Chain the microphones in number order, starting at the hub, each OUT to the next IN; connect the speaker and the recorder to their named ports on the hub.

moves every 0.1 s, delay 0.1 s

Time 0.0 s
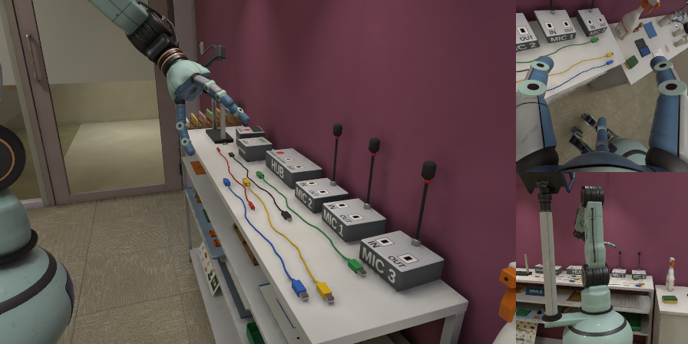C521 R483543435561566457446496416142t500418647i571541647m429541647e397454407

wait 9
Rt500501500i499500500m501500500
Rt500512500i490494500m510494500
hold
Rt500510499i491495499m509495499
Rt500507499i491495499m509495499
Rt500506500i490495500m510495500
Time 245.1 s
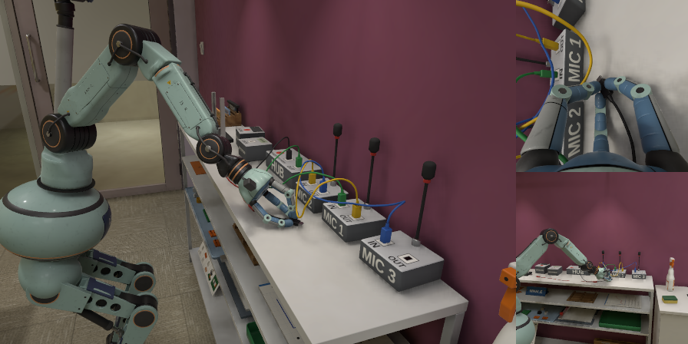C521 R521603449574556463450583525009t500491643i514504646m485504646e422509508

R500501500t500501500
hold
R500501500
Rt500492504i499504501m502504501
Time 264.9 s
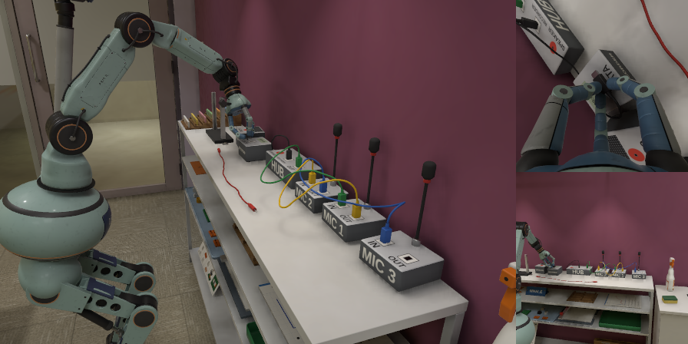C521 R493585577536583457456555571011t500491644i516507646m486505645e405497559

R498500494499483501500
R499501494498482500500
R499501494498483500500
R499501495499485500500
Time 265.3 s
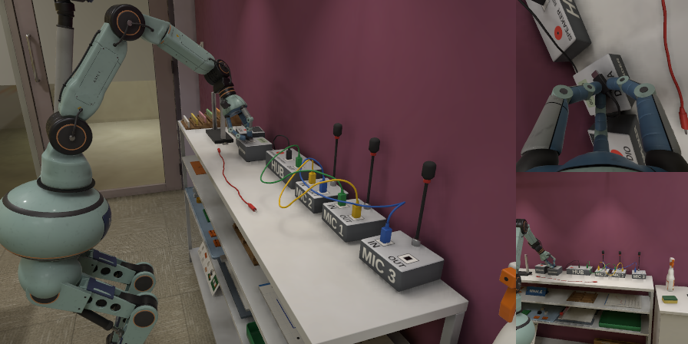C521 R493585574546582466438557555011t500491644i516507646m486505645e400493554

R499502496499487500500
R499506497499493500500
R500507499500498499500
R500505501498500496500
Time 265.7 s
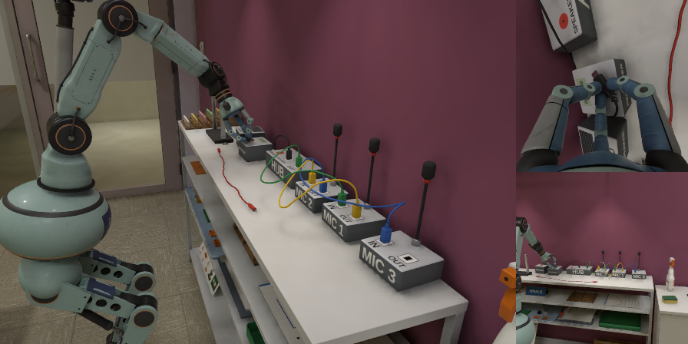C521 R492587573551582473430558542011t500491644i516507646m486505645e397490551

R498503501495500492500t500499500i494500498m506501498
R498502501494500489500i492501498m507500497
R498502501494501488500t500501499i491501497m509499496
R499502500493501488500t500502499i491498496m509498496
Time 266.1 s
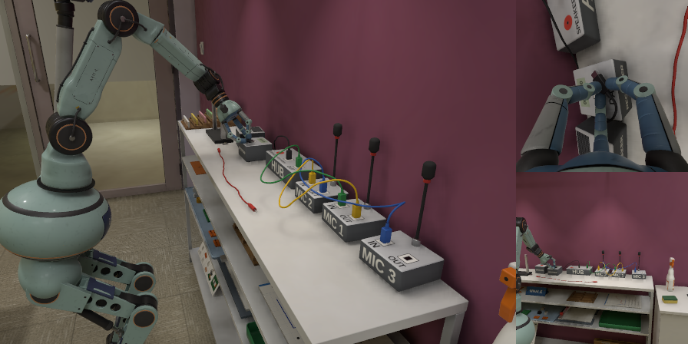C521 R492588573559574469436567537011t500490644i516506645m486505645e397491553

R499502501493501488500t500503498i490497495m511497495
R499502501494500488500t500502499m511498495
R499502501495500489500
R500501500495501491500i489498496
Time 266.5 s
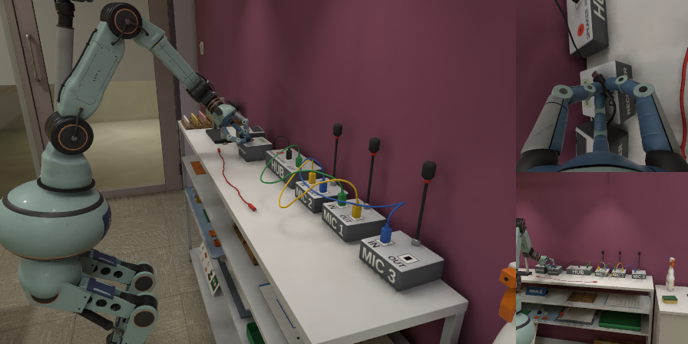C521 R492588573571559462449580531009t500492642i515505645m486503645e398492556

R500501500496501492500t500498502i493500498m507502498
R500501500497500494500t500498501i492500497m508501497
Rt500501500i491499497m509499497
R500501500499500499500t500501499i492499497m508500497
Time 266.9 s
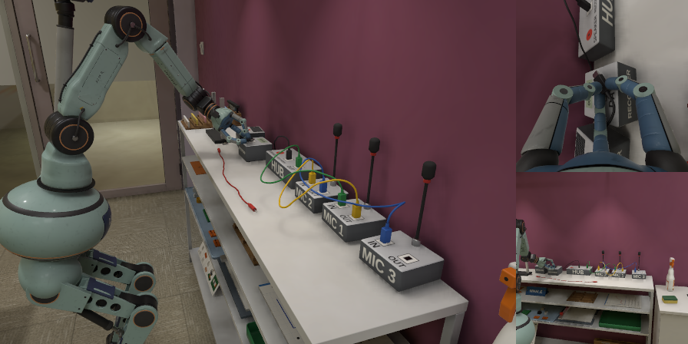C521 R492588573577549458459587526010t500491644i515505645m486504645e400494559

R500499500i491499496m509499496
R500494500i492499497m508500497
R500489500t500499501i494500498m507501498
R500487500t500496502i497501499m503503499
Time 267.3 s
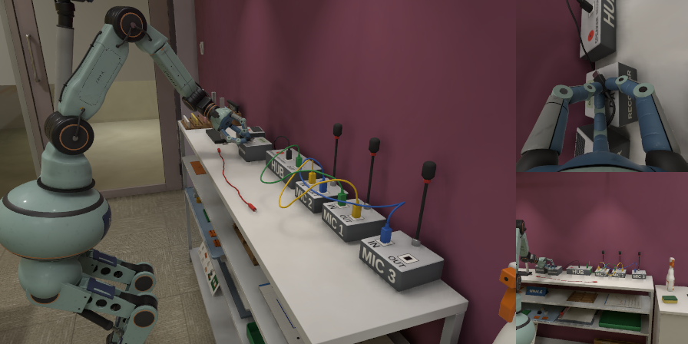C521 R492587573577548458460588525009t500492643i515506645m486503645e399494559

R500488500
R500493500
R500497500t500501500i495499498m505500499
Rt500502499i493498497m507499498
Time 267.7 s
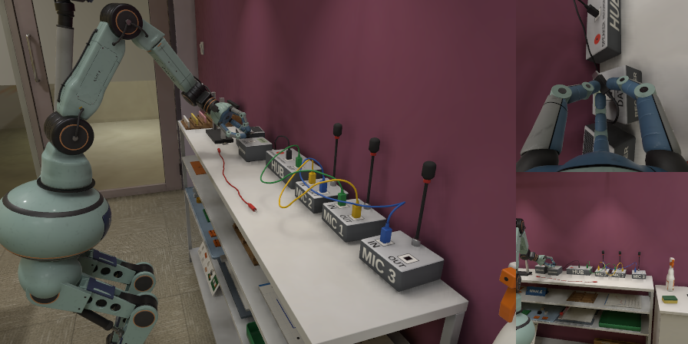C521 R492582573577548458460588525013t500488645i516507645m486506645e397492557

Rt500503499i492497497m508498497
Rt500503498i491497496m509498496
Ri490496495m510497495
Ri491497496m508498496
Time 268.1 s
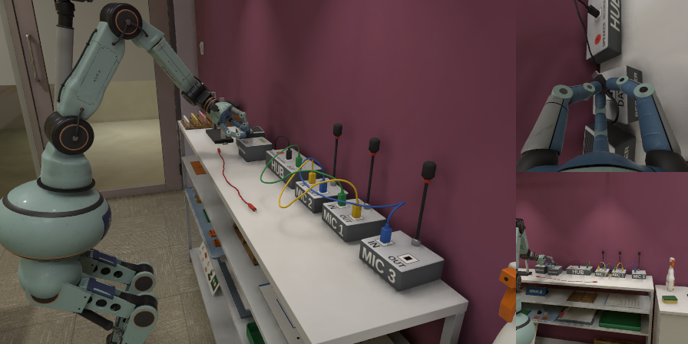C521 R492582573577548458460588525011t500491644i515507645m486505645e397492557

Rt500497502i495500499m504501499
R500499500500501500500t500498501i493499498m506500498
R501498501503505503500
R502497501505510507500t500498501i496500498m503502499
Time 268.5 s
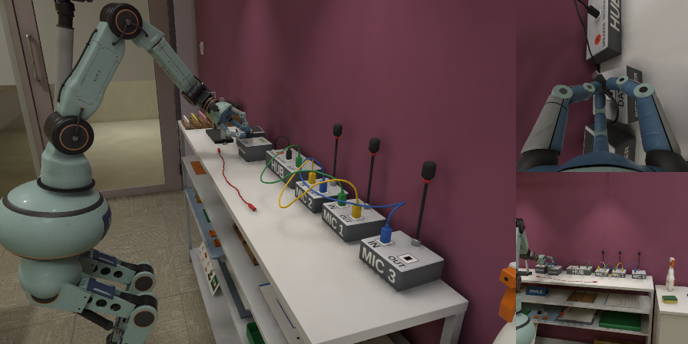C521 R492582573577548457460588526011t500490644i516507646m486504645e397492557

R502496501507512509500
R502496501508512510500
R502496501509512511500t500500499i495499498m505500498
R503496500511511511500t500502499i494498498m507499498
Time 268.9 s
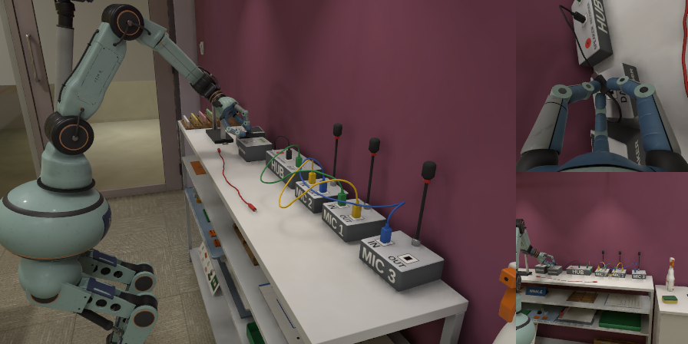C521 R492581573563561451455579541013t500489645i516508645m486506645e399493558

R503496500511510510500i492497497m508498497
R503495500512509510500t500503499i491496496m509497496
R502496500513508511500t500503499i490496495m509497496
R502497500513508510500t500501499i491497496m508498496
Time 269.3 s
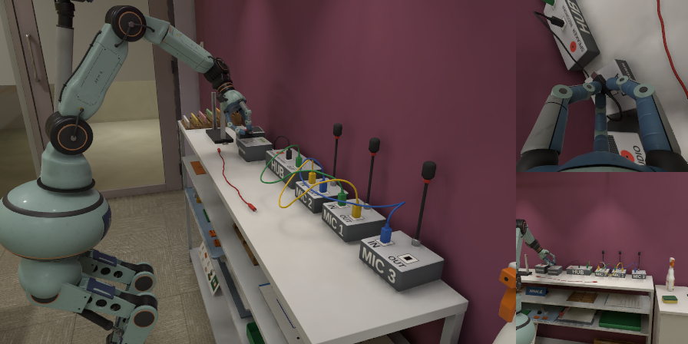C521 R492579574544577455451563560011t500491644i516507645m486505645e401494556

R503497500514507510500t500499500i493499497m506500498
R503497500515506510500
R503497499515505510500
R503497499515504509500t500497502i496501499m503502499
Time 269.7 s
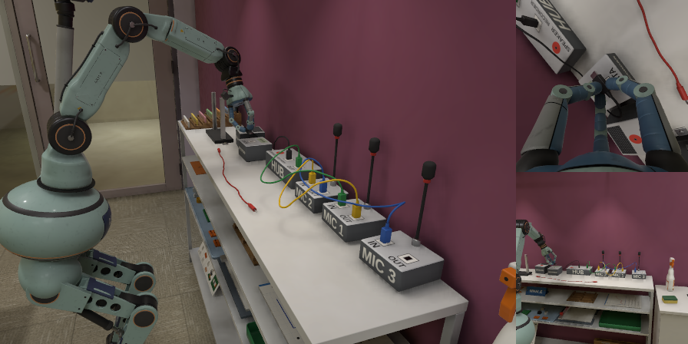C521 R493578574527591469451541577010t500491643i515506645m486504645e404495554

R503498500516503509500
R503498500516503508500
R503499499517503507500
R503500499517502507500
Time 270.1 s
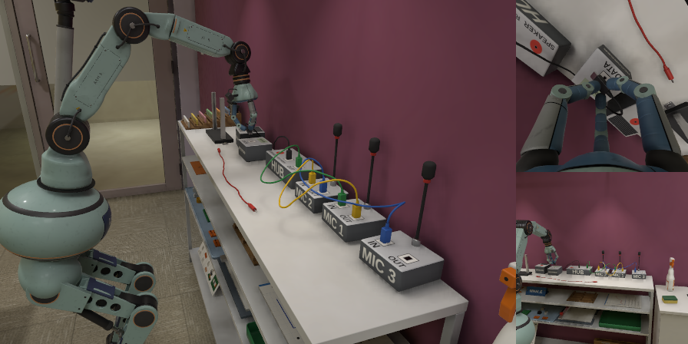C521 R494578575514599490451515586013t500488645i515507646m485506645e407496550

R503501499518502507500
R503502500518502506500t500501499i495499498m506499498
R503502499518502505500t500502499i494498498m507498498
R503501499518502505500t500503499i493497497m508498497
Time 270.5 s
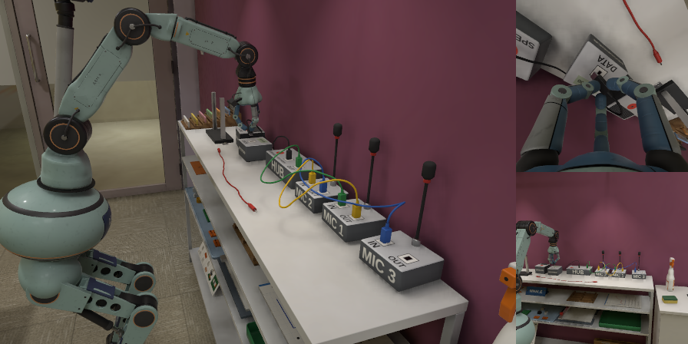C521 R495578575504599517454487588013t500488645i515507646m486506645e410497546

R502502500517502504500t500503499i491497496m509497496
R502502500517502503500t500501499i492498496m507498497
R502502499515502503500t500497501i496500498m503501499
R502502499513502502500t500498501i495500498m504501499
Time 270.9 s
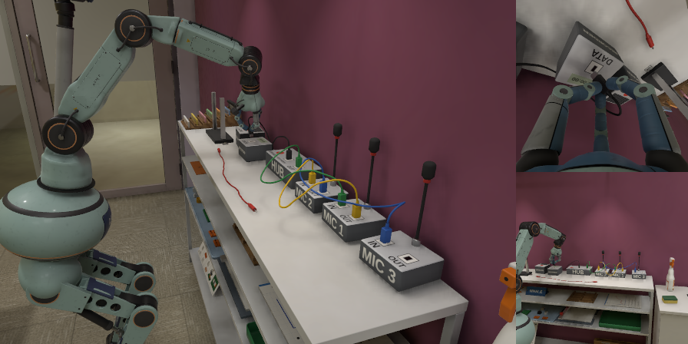C521 R496578576500591542458462582010t500491644i515506645m487505645e413498541

R502501500511502501500t500498501i496500499m503501499
R501501500509502501500
R500501499506501501500
R500501500
